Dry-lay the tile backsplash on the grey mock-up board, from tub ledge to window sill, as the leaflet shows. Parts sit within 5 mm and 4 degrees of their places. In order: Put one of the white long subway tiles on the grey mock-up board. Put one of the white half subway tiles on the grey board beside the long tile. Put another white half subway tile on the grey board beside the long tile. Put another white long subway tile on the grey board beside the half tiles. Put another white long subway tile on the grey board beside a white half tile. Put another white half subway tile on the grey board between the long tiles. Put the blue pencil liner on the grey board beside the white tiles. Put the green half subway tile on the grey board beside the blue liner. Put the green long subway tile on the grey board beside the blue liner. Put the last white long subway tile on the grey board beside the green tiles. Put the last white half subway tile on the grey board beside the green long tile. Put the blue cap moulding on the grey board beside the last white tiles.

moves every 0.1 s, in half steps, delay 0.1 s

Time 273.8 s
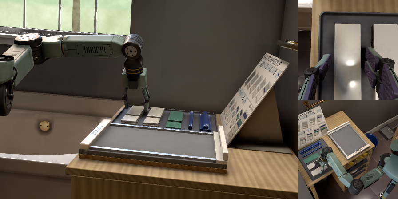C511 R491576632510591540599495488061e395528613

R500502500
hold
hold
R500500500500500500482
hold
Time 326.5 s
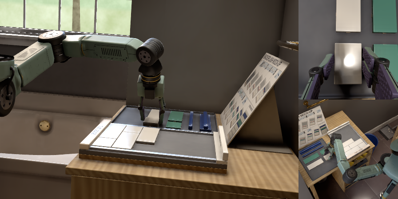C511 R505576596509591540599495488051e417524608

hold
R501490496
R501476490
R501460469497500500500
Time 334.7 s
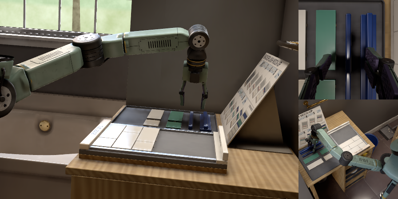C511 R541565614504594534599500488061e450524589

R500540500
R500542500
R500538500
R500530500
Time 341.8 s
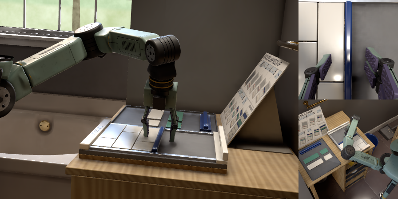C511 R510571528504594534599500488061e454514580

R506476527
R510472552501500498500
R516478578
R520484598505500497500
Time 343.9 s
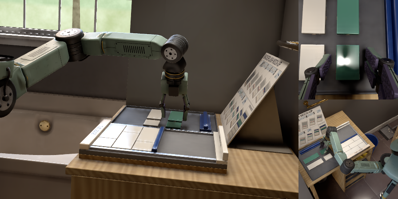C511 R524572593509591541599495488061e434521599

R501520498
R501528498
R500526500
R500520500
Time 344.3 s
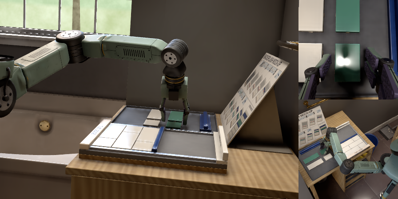C511 R525576593509591541599495488061e434523600

R500512500
hold
R500502500
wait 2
R500500500500500500482
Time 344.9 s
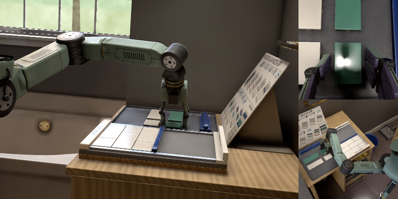C511 R525578593509591541599495488061e434523600

hold
hold
hold
hold
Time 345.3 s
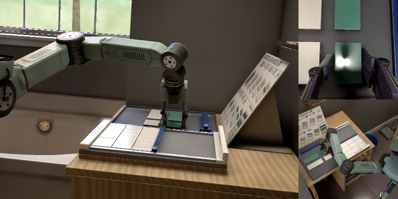C511 R525578593509591541599495488052e434523600

hold
hold
hold
R499500502
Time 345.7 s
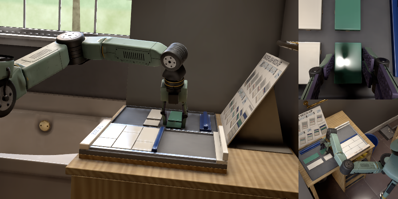C511 R525578593509591541599495488051e434523600

R498490499
R500476494
R501454477
R502442459
R501442432
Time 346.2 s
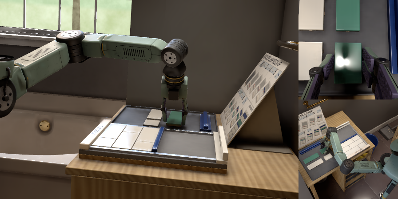C511 R524572590509591540599495488051e435519598

R500454412
R500468397
R502482395
R500492391e547496462
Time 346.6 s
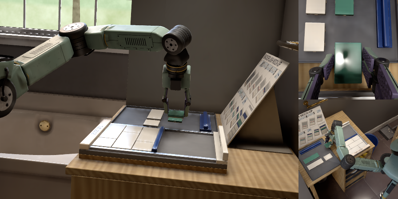C511 R524563572509591541599495488051e442514591

R500500394
R501510402
R502514422
R501516448
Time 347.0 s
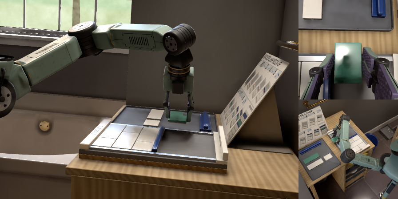C511 R525564551509591541599495488051e451514583

R499516467
R498510487
R500504497
R500500500
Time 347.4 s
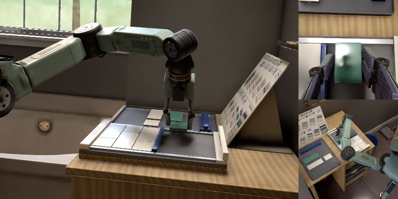C511 R524566545509591541599495488051e453515582

hold
R500502500
R500512500
R501522498
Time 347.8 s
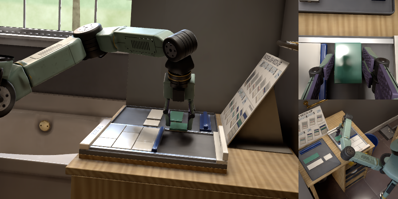C511 R525567545509591541599495488051e453515582

R501526498
R500524500
R500516503
R502512504
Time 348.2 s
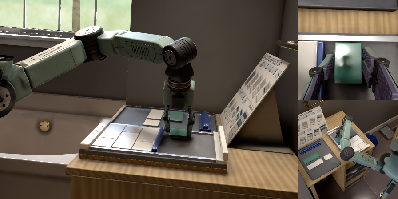C511 R525572545509591541599495488051e453517582

hold
hold
R499502502500500500510
hold
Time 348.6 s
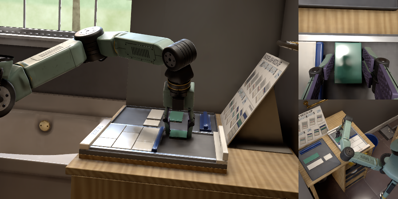C511 R525572545510591541599495488052e453518583

hold
hold
R500500500500500503500
R503496503502500513500
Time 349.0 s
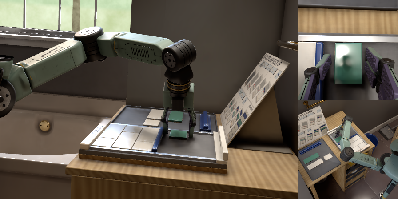C511 R525573546509591541599496488061e453518583

R505490504501500523500
R506488505503500527500
R502490507503500527500
R492494509504500517500
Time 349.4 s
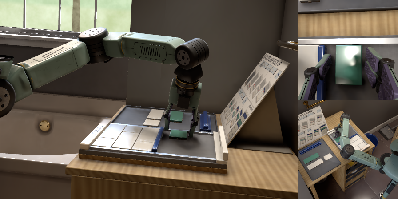C511 R525571547493590542598513488061e459518576

R482498508
R476498509
R478500507
R482500505
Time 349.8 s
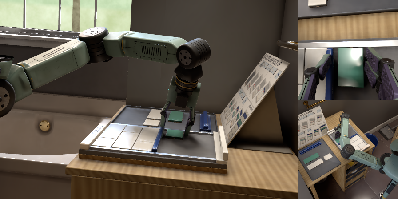C511 R521570548491590543598516488061e457517578

R487500502
R494500500499500502500
hold
hold
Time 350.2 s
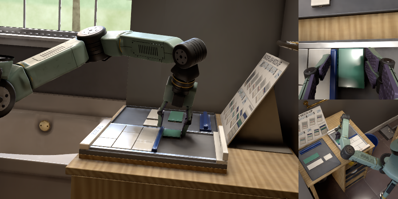C511 R520570549491590543598515488062e456517579

R502492504
R509482514
R514470539500500500500
R513468564501500496500
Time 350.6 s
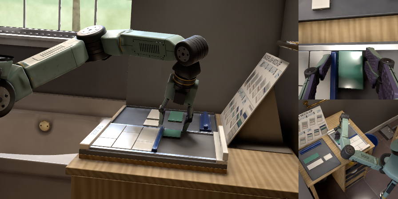C511 R522567552491590542598516488061e455516580

R509474590499500492500
R507482604499500489500
R506492614499500486500
R507500613499500486500
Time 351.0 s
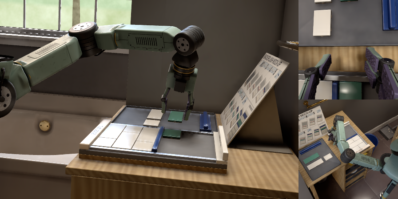C511 R524563572497591542599509488061e445514588

R507506613501500487500
R509510611501500487500
R509514611501500487500e460524539
R509516611499500489500
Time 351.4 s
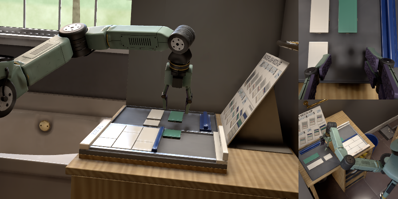C511 R525565596505591542599500488061e436518597

R510520613499502492500
R510520607
R510522597
R510520583501500498500
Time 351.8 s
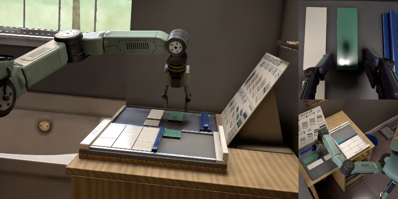C511 R527569618508591541599496488061e433523601

R507516562
R504510538
R502506515
R502502504
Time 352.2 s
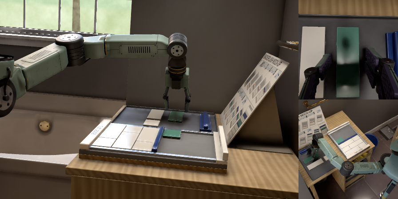C511 R528571628509591541599496488061e433525602

hold
hold
R500512500
R500522500
R500528500
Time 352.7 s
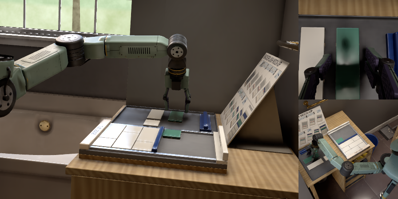C511 R528574628509591541599496488061e433526602

R500524500
R500518500
R500512500
hold
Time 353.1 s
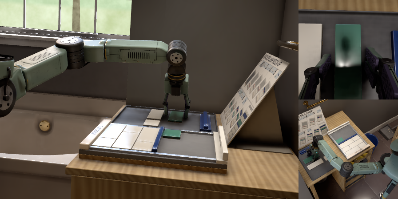C511 R529578628509591541599496488061e433528603

hold
hold
R501500498500500500482
hold
hold
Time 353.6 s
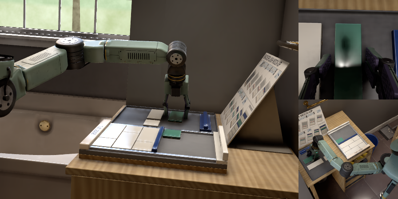C511 R529578628509591541599496488058e433528603

hold
hold
hold
hold
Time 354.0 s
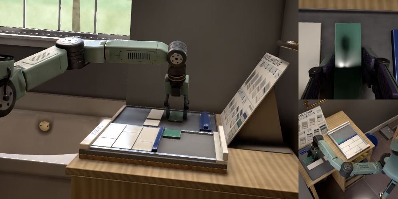C511 R529578627509591541599496488051e433528603

hold
R498494499
R498484496
R497468479
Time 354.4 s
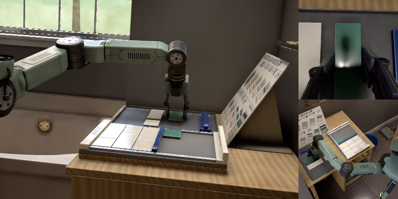C511 R528577627509591541599496488051e433527603

R497456455
R497452428
R496458408497500500500
R495468397
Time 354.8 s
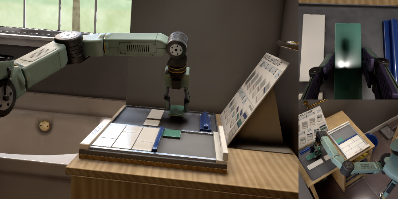C511 R528568614510591541599495488051e433522601

R493474393
R493482393
R494486388496500502500
R493488387
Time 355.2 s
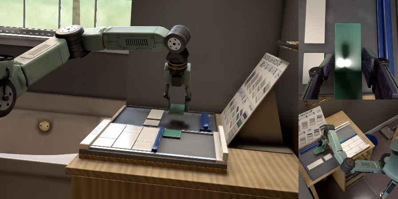C511 R526564592509591540599495488051e436517597

R493490387
R493494387497500500500
R494496388496500502500
R494496386e540498466
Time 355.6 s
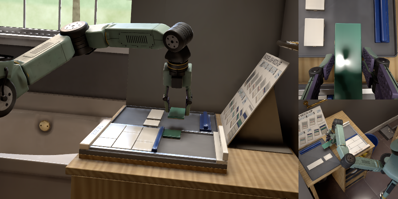C511 R525562568509592538599495488051e442514591

R494498388
R493502390497500500500
R493502387
R493504390497500500500
